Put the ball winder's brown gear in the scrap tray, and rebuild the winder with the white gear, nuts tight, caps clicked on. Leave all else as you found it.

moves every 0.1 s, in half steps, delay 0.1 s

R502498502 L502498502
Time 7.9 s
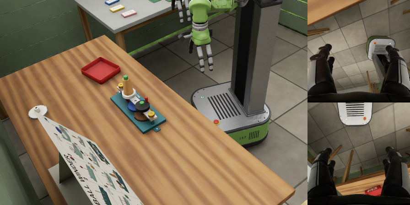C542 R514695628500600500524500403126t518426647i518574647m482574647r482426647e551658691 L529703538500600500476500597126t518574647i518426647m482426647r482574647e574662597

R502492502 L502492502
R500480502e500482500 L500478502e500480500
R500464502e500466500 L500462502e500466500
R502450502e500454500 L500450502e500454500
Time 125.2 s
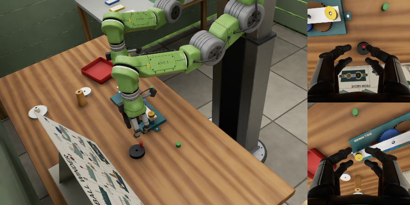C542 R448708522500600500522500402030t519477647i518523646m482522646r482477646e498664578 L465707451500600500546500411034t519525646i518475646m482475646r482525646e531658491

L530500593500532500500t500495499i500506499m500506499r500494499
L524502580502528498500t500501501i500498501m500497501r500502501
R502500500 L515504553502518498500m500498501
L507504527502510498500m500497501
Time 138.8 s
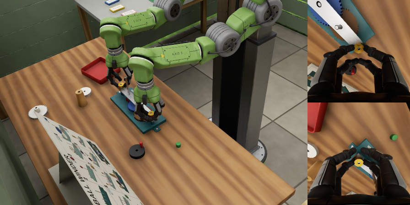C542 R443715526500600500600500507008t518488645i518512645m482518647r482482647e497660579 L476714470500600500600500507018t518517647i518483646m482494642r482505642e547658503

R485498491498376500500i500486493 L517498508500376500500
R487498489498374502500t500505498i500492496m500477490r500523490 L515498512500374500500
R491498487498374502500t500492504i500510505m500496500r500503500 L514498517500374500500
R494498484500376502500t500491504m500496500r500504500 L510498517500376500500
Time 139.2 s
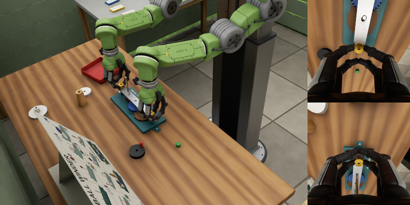C542 R440715524500600500558500582000t518493643i518505642m482517647r482483647e495656577 L479714472500600500558500581018t518517647i518483646m482494642r482505642e550654504

R498498482500376500500m500495500 L506498519500376500500e507496505
R502500484500376500500t500497501m500493499r500506499e493492491 L502498520502376500500e503500506
R506500483498376500500i500501500r500507498e497502494 L498498518502376500500e500504504
R509500485498376500500t500501500m500492498r500508498e500506496 L494498519500376500500e496496502
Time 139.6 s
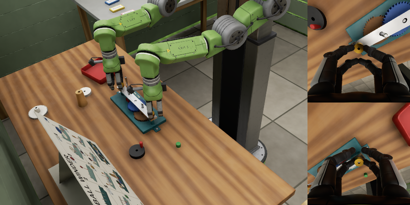C542 R439714520500600500474500597014t518485647i518515646m482518648r482482648e493654575 L480714475500600500475500597018t518517647i518483646m482494642r482505642e551653506

R511500489500392500500m500491497r500508497e500506496 L491498515500392500500e494492503
R509500493500420500500m500490497r500509497 L493498511500420500500
R508500495500452500500t500494500i500506500m500496497r500504497 L497498506500452500500t500491497i500513496m500505498r500495498
Rt500491500i500509500m500500497r500500497 L500498504500478500500t500501500i500501500m500501500r500499500
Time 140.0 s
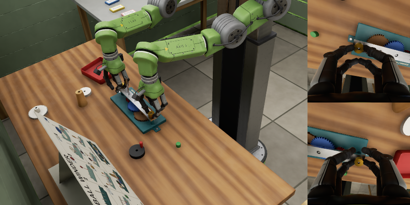C542 R441714518500600501419500559013t518486647i518515646m482518648r482482648e494654574 L478714478500600500420500559018t518517647i518483646m482494642r482505642e550652506

R502500502498496500500m500501497r500499497 Li500499500m500499500r500501500
R500498502498502500500m500501498r500498498 L502500502500502500500t500501500i500499500m500498500r500502500
R498496504500522500500m500501499r500498499 L504500500500524500500t500501500i500498500m500498500r500502500
R495496507500554500500m500502500r500498500 L508498495500556500500t500502500i500498500m500497500r500503500
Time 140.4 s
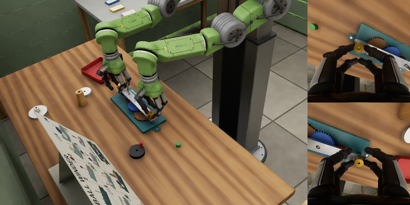C542 R441714517500600500417500556030t518477647i518523646m482520645r482480645e494655574 L478714478500600500417500556023t518519647i518480647m482492642r482507643e550652506

R493498511500588500500m500503501r500498501 L511498491500588500500t500505500i500495500m500491502r500510502
R493500515500610500500r500498502 L511500487500608500500t500503500i500497500m500489503r500512503
R494500519500620500500 L508500483500620502500m500490503r500511503
R498500520500624500500m500501501e500510504 L504498481500624502500m500493502r500507502e495524494
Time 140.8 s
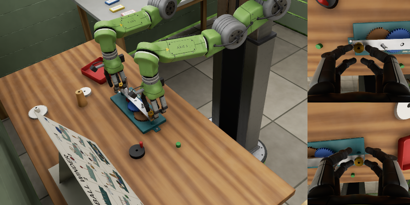C542 R440714519500600500458500591030t518477647i518523646m482522646r482478646e493657575 L480714476500600500458500591030t518523647i518477647m482485644r482515644e551654506

R502498520502624500500e503500506 L500498482500624500500r500504501e491524493
R508498519502624500500e509482511 L496498484498624500500m500497501e487522491
R512498517500624500500e511490513 L492498485498624500500t501500500e491508495
R514500515500624500500 L491500487500626500500r500501500
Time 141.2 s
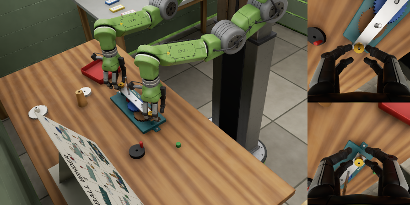C542 R440714523500600500552500585030t518477647i518523646m482523647r482477647e496656578 L480714472500600500552500585030t518523647i518477647m482478646r482522646e549658504

R515500512500624500500 L487500489500624500500
R517498508502624500500 L483498494500624500500
R521500504502624500500 L484498498500624500500
R520500500500624500500 L484498502500626500500
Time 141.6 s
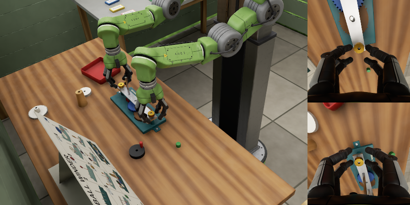C542 R442714525500600500597500525030t518477647i518523646m482523647r482477647e497660579 L477714470500600500597500525030t519523647i518477647m482477646r482522646e547659503

R520500496500624500500 L483498506500624502500
R519498494500624498500 L485498510498624502500
R517498490500624498500 L487500513498622500500
R513500487500620500500e497510492 L489500515500620500500
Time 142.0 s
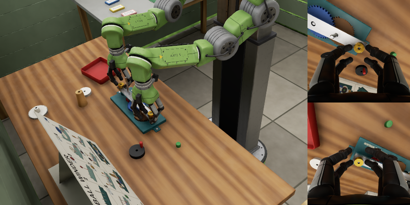C542 R447714525500600500574500433030t518477647i518523646m482523647r482477647e499665580 L473714471500600500574500433030t519523647i518477647m482477646r482523646e543663502

R509500487500598500500 L493498515500598500500
R507500493500562500500 L497498510500562500500
R504498498500530500500t500505500i500496500m500495500r500505500 L501498506500530500500t500494499i500506499m500505500r500496500
R502498500
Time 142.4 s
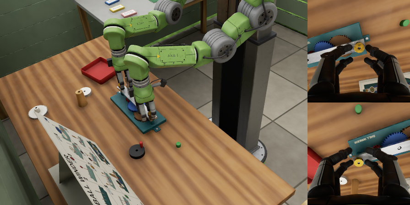C542 R448715522500600500524500403030t518477647i518523646m482523647r482477647e499666579 L471714473500600500524500403030t519523647i518477647m482477646r482523646e542664502

Rt500505500i500496500m500495500r500505500 Lt500494499i500506499r500496500
Rt500505500i500496500m500495500r500506500 Lt499500500i500505500m500505500r500496500
Ri500496501m500499500r500501500 Li500499500m500504500r500496500
Ri500496501 Lt500499500i500501500m500501500r500499500
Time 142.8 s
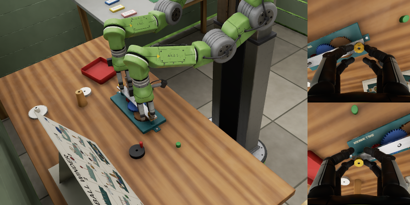C542 R448714522500600500522500402020t518483647i518519646m482519647r482481647e499666579 L471714473500600500522500402022t519519647i518481647m482482646r482518646e542664502

Rt500502499i500498499m500496498r500505498 Lt500492497i500509496m500508497r500493497
R500500504500488500500t500507497i500492496m500487495r500514495 L502500498500486500500t500486495i500519493m500515493r500485494
R499498506500464500500t500511495i500485493m500480492r500521492 L504500496500464500500t500483493i500523490m500520490r500480491
R497498510500432500500t500512494i500483492m500476490r500524489 L507498491500432500500m500514493r500485493
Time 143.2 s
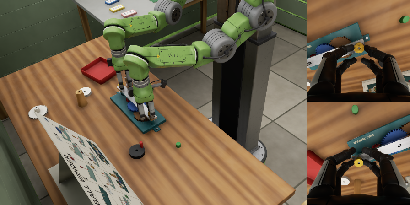C542 R448715522500600500528500404007t518489645i518512645m482518646r482482647e499666579 L472714473500600500528500404019t518518646i518482646m482494642r482508643e542664502

R493498513498402500500i500487494r500524489 L511498489500402500500t500483494i500524490m500511495r500489495
R489498513498384500500t500503499i500496498m500482493r500520492 L513498489500384500500i500523490
R485498512500376500500t500496502i500506502m500492497r500509497 L517498490500376500500
R485498510500374502500t500493502i500509503m500494498r500507498 L519498494500376500500
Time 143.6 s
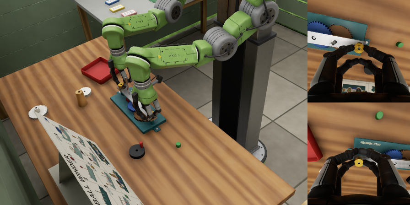C542 R446715525500600500583499444000t518494643i518506642m482517646r482482647e499663580 L473714471500600500583500444019t518518647i518483646m482495642r482506642e544661502

R482498504500374502500t500494502 L520498498500376500500
R484498500500376500500t500501500i500498500m500487496r500513496 L520498502500376500500
R484498498500376500500t500509497i500488495m500480492r500520492 L519498506500374500500
R485498493498376500500t500512495i500483493m500475490r500525489 L517498510500376500500
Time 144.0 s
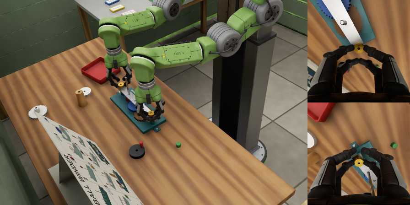C542 R442714525501600500596499529006t518490645i518511644m482518646r482482647e497659579 L477714470500600500596500529018t518517647i518483646m482495642r482506642e547657503

R487498489498376502500i500488494m500476490 L516498514500376500500
R490498485498376502500t500492504i500508505m500497501r500503500 L514498517500376500500
R494498484500374500500t500491503i500509505m500496500r500504500 L510498519500374500500
R498498484500376500500t500492503m500495500 L504500520500376500500
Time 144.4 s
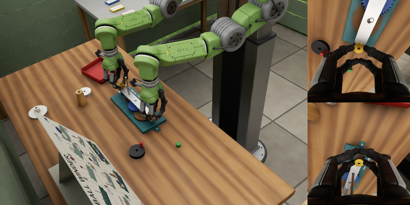C542 R440714523500600500549500587000t518493644i518506642m482518647r482483647e495657577 L480714472500600500549500587018t518517647i518483646m482495642r482506642e550654504

R502500484498376500500m500493499r500506499 L500498520500376500500
R506500483498376500500m500493498r500507498 L498498518500376500500
R511500485500376500500m500492498r500508498 L494498519500376500500
R511500487500392500500m500491497r500509497 L491498515500392500500
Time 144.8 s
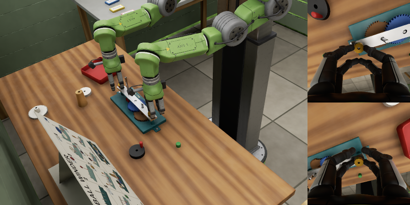C542 R440714519500600500454500589013t518485647i518514647m482518648r482482648e493652574 L480714476500600500454500589018t518517647i518483646m482495642r482506642e551648506

R509500491498420500500 L493498511500420500500
R508500497498454500500t500495500i500506500m500497497r500503497 L497498506500452502500t500492497i500512496m500505498r500494498
R504500500498480500500t500492500i500509500m500500497r500500497e502486500 Lt499500500i500501500m500501500r500499500e498538498
Rm500501497r500499497 L502500502500496500500t500501500i500499500m500499500r500501500
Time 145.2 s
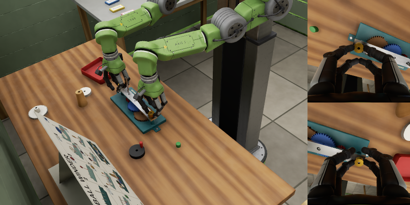C542 R441714517500600500417500556018t518483647i518517647m482519647r482482647e494650574 L478714478500600500417500556019t518517647i518482646m482495642r482507643e551647506

R502498502500502500500t500496500m500501498r500498498 L502500502500502500500t500501500i500499500m500498500r500501500
R498498504500522502500m500501499r500498499 L504500500500522500500t500502500i500498500m500498500r500502500
R495498507500554502500m500502500r500498500 L508498495500554500500t500502500i500498500m500498500r500503500
R493498513500588500500m500502501r500498501 L511498491500586500500t500505500i500495500m500490502r500509502
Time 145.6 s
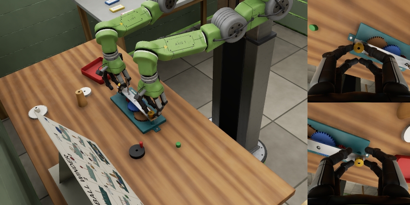C542 R441714518500600500423500563030t518477647i518523647m482520645r482480645e494650574 L479714478500600500423500564024t517520647i518480647m482492643r482509643e551647506

R491498515500610500500m500502502r500498502 L511500487500610500500t501503500i500496500m500488503r500511503
R496500519500620500500 L508500483500620500500i500499500m500488503r500510503
R498498518500624500500m500501501 L504498481500624500500m500492502r500507502
R504498520500624500500 L500498482500624500500r500504501
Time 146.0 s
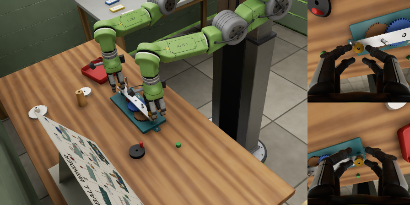C542 R439714521500600500489500599030t518477647i518523647m482523647r482477647e494654576 L480714475500600500489500599031t518523647i518476647m482481646r482519646e551650505

R506500519500624500500 L496500482500624500500
R510500519500624500500 L492498485498624502500r500502500
R514498515500624498500 L491498487500626502500
R517498512502624498500 L487498491500626500500
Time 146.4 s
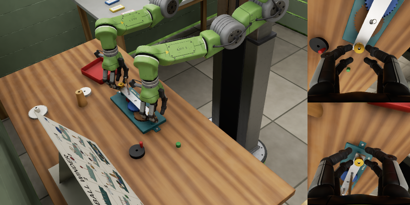C542 R440714524500600499561501579030t518477647i518523647m482523647r482477647e496657578 L479714472500600500561500579030t518523647i518477647m482478646r482522647e549653504

R519500508502624500500 L485500493500624500500m500499501
R519500504502624500500 L484500498498624500500
R520500500500624500500 L482498502498624502500m500499500
R520498496500624500500e506508501 L483498506500624502500
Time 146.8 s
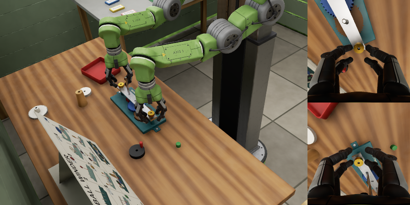C542 R444714526500600500600500492030t518477647i518523647m482523647r482477647e498663580 L476714470500600500600500492030t518523647i518477647m482477647r482523647e545656502

R519500492500624500500 L485498510500624500500
R515498490500622498500 L487498513500622500500
R513500489500620498500 L489498515500620500500
R509498487500598500500 L493500513500598500500
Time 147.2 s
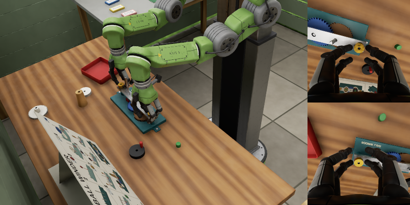C542 R447714524500600500558500419030t518477647i518523647m482523647r482477647e499665579 L472714472500600501558500419030t518523647i518477647m482477646r482523647e543659502

R505500491500562500500 L497500510498562500500
R504500498500530500500t500505500i500495500m500495500r500505500 L501500506500530500500t500494499i500505500m500504500r500495500
R502498500
R502498502500502500500t500505500i500495500m500495500r500505500 Lt500494500i500505500m500504500r500495500e494550497
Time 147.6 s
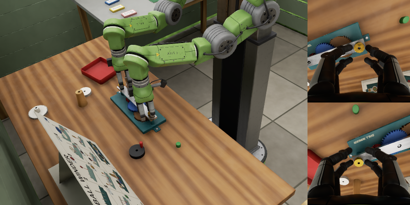C542 R448714522500600500522500402026t518480647i518521647m482521647r482479647e499667579 L471714473500600500522500402025t518520647i518479647m482478646r482521647e542660502

Rt500505500i500495500m500495500r500502500 L502498502t500499500i500506500m500504500r500495500
Rt500502499i500497499m500496499r500504499 Lt500501500i500501500m500504500r500495500
Rt500506497i500490496m500489496r500511496 Lt500500499m500504500
Rt500510495i500484493m500481492r500520492 Lt500494498i500507497m500504498r500496498
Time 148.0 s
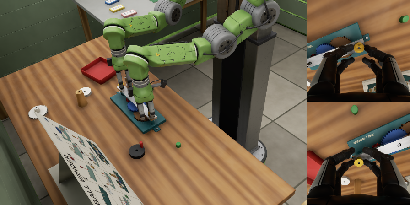C542 R448714522500600500522500402015t518485646i518516646m482519647r482481647e499667578 L471714473500600500522500402023t518520647i518481648m482483646r482515647e542660502

R500500504500486500500t500513494i500481491m500477489r500524489 L502498500500488502500t500487496i500516494m500512495r500488495
R501498506500464500500t500509496i500487494r500523490 L504498496500464502500t500482493i500524489m500519491r500481490
R497498510500432500500t500502499i500496498m500481492r500519492 L507498491500432500500t500482493i500525489r500483492
R493496513498402500500t500495502i500506502m500492497r500508497 L511498489500402498500
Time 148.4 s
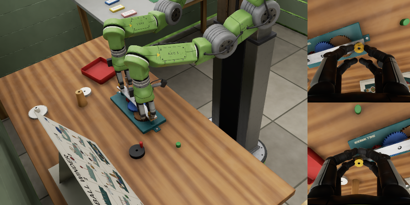C542 R448714523500600500538500407000t518493642i518504641m482517646r482482646e499666579 L472714473499600501538501407019t518518646i518483646m482493642r482505642e543659502

R489496515498384500500t500492503i500510504m500496499r500504499 L513498489500384500500
R487498511500378502500t500494503 L517498490500376500500
R485498508500376502500t500502500i500498500m500487496r500513496 L519498494500374500500
R483498506500374500500t500510496i500486494m500479491r500521491 L520498498500376500500
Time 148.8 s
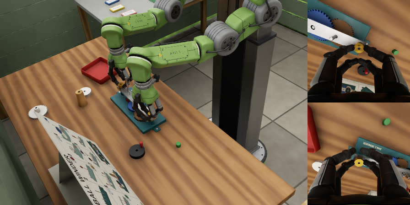C542 R445714525500600500593500464011t518486645i518513645m482518647r482481646e498663580 L474714470500600500593500464019t518517646i518483646m482493642r482505642e545655502

R482498502500374500500t500512495i500484493m500477490r500523490 L521498504500376500500
R483498496500376500500t500508496 L519498506500376500500
R485498491498376502500t500503498i500496498m500481492r500518492e489476491 L517498510500376500500e513498507
R487498489498376500500t500495501i500506502m500492497r500508497e496486496 L516498514500376500500e513504507
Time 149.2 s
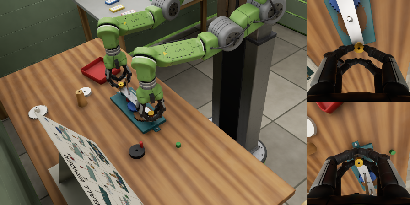C542 R441714525501600501587499549000t518493643i518504642m482517646r482483646e496658578 L478714470500600500587500549019t518518646i518483646m482493642r482505642e549653504

R491498487498376500500t500492503i500511504m500496499r500504499 L512498517502376500500e511508507
R494498484500376500500r500504499e493494493 L508498519502374500500e509506507
R498496482498374502500t500501500i500499500m500488496r500513496e495500492 L504498520500374500500e507504507
R502498482498374500500t500511496i500486494m500479491r500521492 L500498520500376500500e505504506
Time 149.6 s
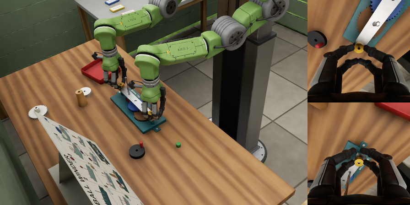C542 R439714522500600500529500596011t518486645i518513645m482519647r482481646e494656576 L480714473500600500529500596019t518517646i518483646m482493642r482505642e551654505

R504498483500376500500t500512495i500483492m500477490r500523490e495492492 L496498521500376500500e500500504
R509498485500376500500i500488494m500477490 L492498519500376500500
R511498487498392500500t500502498i500496498m500481492r500518492 L491498515500392500500e494498501
R509498493498422500500t500495501i500506502m500491497r500508497 L493498511500420500500e494504499
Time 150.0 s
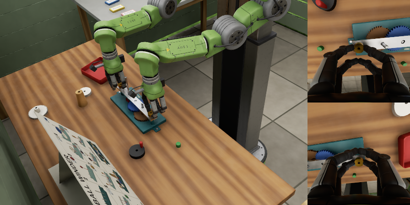C542 R440714518500600501436500577000t518493643i518504641m482518646r482483646e493655574 L479714477500600500436500577019t518517646i518483646m482493642r482505642e551653506

R506498497500454500500t500494502i500508503m500492498r500507498 L495498507500452500500t500491497i500513496m500505498r500495498
R504498500500478500500t500491503i500511504m500497499r500502499 Lt499500500i500501500m500501500r500499500
R502498500500494500500t500489503i500514504m500503500r500497500 Lt500501500i500499500m500499500r500501500
R502498502500502500500t500491502i500512503m500505500r500495500 L502498502500502500500t500502500i500499500m500498500r500501500
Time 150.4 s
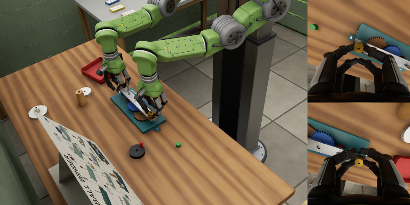C542 R441714517500600500416500555009t518486645i518511644m482518647r482482646e494654574 L478714478500600500417500555020t518518647i518482647m482493642r482505642e550654506

R498498504500524500500t500494501m500505500 L504500500500522500500t500502500i500499500m500498500r500502500
R495500507500556500500m500503500 L508500495500556500500t500503500i500498500m500497500r500503500
R493500511500588500500 L511500491500588500500t500503500i500496499m500492502r500510502
R493498515500608500500 L511498487500608500500m500490503r500512503
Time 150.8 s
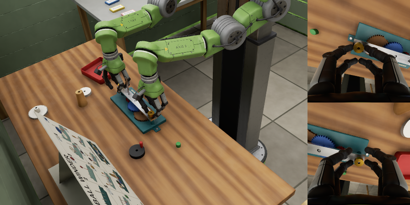C542 R441714518500600500427500569029t518477647i518523647m482523647r482477646e493654574 L479714478500600500427500569025t518521647i518479647m482491643r482508643e551654506

R496498519500620500500 L508498483500620500500i500498500m500490503r500512503
R498498520500624500500e503498510 L504498481500624502500m500493502r500508502e495526492
R502500520500624500500e507498511 L502500482500624500500e496522496
R506498519502624500500e505498506 L498500484500624500500i500501500m500497501r500503501e487520491
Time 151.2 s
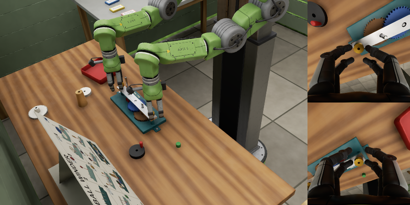C542 R439714522500600500511500599030t518477647i518523647m482523647r482477646e494656576 L480714474500600500511500599030t518523647i518476647m482479646r482521646e550659505

R510500517502624500500 L492498485500624500500
R514498515500624500500 L489496487500624500500
R517500512500624500500 L487498489498626500500
R519498508500626500500 L483500494500626500500
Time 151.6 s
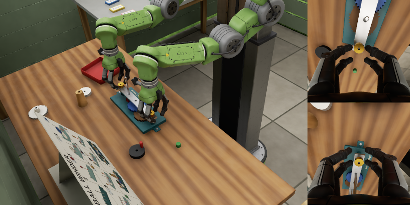C542 R441714525500600499583500555030t518477647i518523647m482523647r482477646e497660579 L478714471500600500583500555030t518523647i518477647m482477647r482523647e547662503

R521500504502626500500 L484500498500624500500
R520500500502624498500 L482498502500624502500
R520500496500624498500 L484498506500624502500
R517498492500624500500 L485498510500624500500
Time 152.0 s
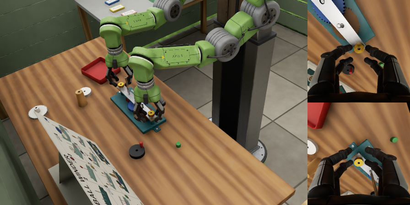C542 R445714525500600500596500471030t518477647i518523647m482523647r482477646e498664580 L475714470500600500596500470030t518523647i518477647m482477647r482523647e544664502

R515498490500622500500 L487498513498622500500
R513498489500618500500 L489500515498620500500
R511500489500598500500 L493500515500598500500
R507500491500564498500 L497498510500562500500
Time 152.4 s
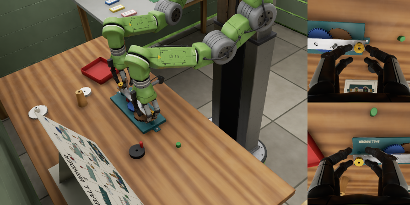C542 R447714523500600500550500413030t518477647i518523647m482523647r482477646e499668579 L472714472500600500549500413030t518523647i518477647m482477647r482523647e542666502

R502500498500530498500t500505500i500494500m500495500r500505500 L500498504500530500500t501494500i500506500m500505500r500495500
R500498500500510500500
Rt500505500i500494500m500495500 Li500506500m500505500r500495500
Rt500505500i500495500m500495500r500505500 Lt500500499i500501500m500505500r500495500
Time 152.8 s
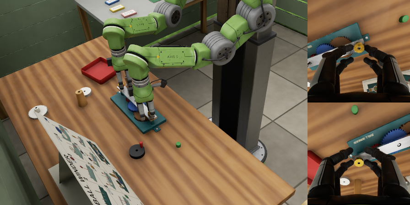C542 R448714522500600500522500402021t518481647i518518647m482520647r482480646e498669578 L471714473500600500521500402022t519519647i518481647m482481647r482519647e541667502

Rt500501499i500498499m500498499r500501499 Lt500495498i500507497m500505498r500495498
Rt500504498i500493497m500492497r500507497 Lt500489496i500515494m500512495r500488495
Rt500508496i500486494m500485494r500515494 Lt500483493i500523490m500519491r500481491
R502498504500486500500t500514494i500479490m500477490r500523490 L502498500500486502500t500482493i500524490m500517492r500483492
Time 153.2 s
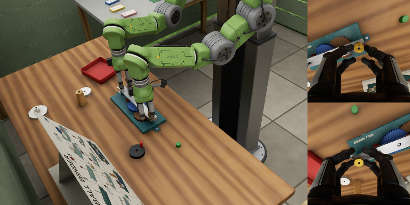C542 R448714522500600500522500402012t518485645i518513645m482518646r482481646e498669578 L471714473500600500522500402020t519518646i518482647m482490644r482510644e541667502

R501498506500464500500i500484492 L504498498500464502500i500524490
R497498510500432500500t500506497i500491495r500522491 L507498493500432500500m500510496r500490496e500500496
R493496515498402500500t500500501i500500501m500487495r500513495 L511498489500402500500e500502496
R489496515498382500500t500493503i500509504m500497499r500503499 L513498489500384500500
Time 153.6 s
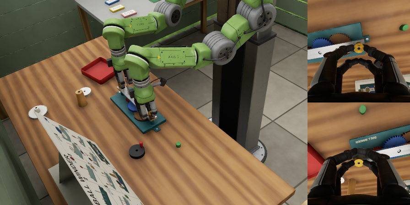C542 R448714523500600500545500411000t518492643i518503641m482517646r482482646e498668579 L472714472500600500545500411019t518517646i518483646m482494642r482506642e542667502

R487498511500376502500i500509504 L517498492500376500500
R485498508500376502500t500497501i500504501m500492498r500507498 L520498496502374500500
R483498506500376500500t500507497i500491496m500483494r500516494 L520498498502374500500
R482498502500376500500t500512495i500483492m500477490r500523491 L520498502500376500500
